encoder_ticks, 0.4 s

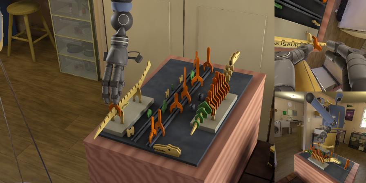R joints 107 31 -137 124 -78 7 -65, 503 -337 136, -28 -44 -85, -43 -74 52, 33, tips 0 -30 177, 15 25 178, -15 25 178. Torso joints 841. Base. Camera 284 -1552 927, 20 82 -53, 96 -27 -5
3260,2397,490,3457,1158,2124,1308,33,0,-30,177,15,25,178,-15,25,178,841,0,0,2048

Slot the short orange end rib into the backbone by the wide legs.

3290,2373,455,3462,1189,2149,1309,41,0,-38,179,15,26,178,-15,25,178,841,0,0,2048
